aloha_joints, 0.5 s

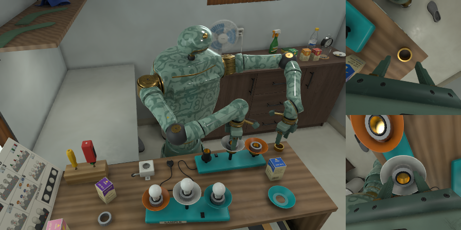R joints 87 6 -77 97 -149 130 164, 429 32 142, 0 -1 -100, 84 -55 1, 53. L joints 116 57 -124 104 -108 79 -149, 485 322 77, 0 -2 -100, -17 99 -2, 66. Torso joints 279. Base. Camera 1027 -581 949, -71 35 -61, 47 88 -3
[2.017, 0.993, -2.166, 1.810, -1.884, 1.377, -2.607, 0.60, 1.518, 0.106, -1.346, 1.686, -2.596, 2.269, 2.861, 0.48, 0.279, 0.000, 0.000, 0.000]

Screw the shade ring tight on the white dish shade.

[2.017, 0.994, -2.166, 1.811, -1.884, 1.376, -2.608, 0.60, 1.550, 0.111, -1.378, 1.689, -2.535, 2.213, 2.670, 0.57, 0.279, 0.000, 0.000, 0.000]
